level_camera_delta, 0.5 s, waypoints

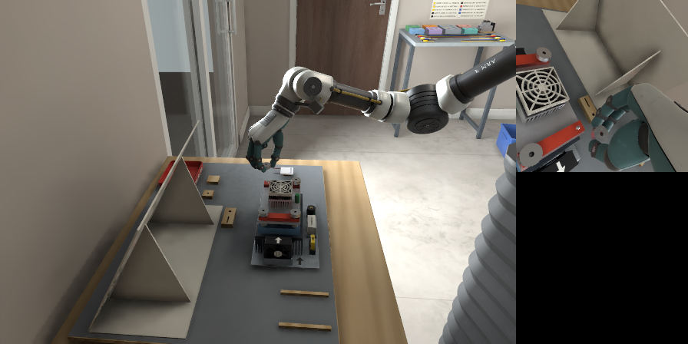R 11 488 839, 1 100 -1, -88 0 -47, 15, tips 15 32 124, 24 61 125, 6 63 125, -10 43 56, -22 42 51. Base. Camera 1466, -1 52 85, 100 2 0

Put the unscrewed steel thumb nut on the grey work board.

R499519543500543500485t501509498i499497499m500495498r500499500l500500500 B500500500
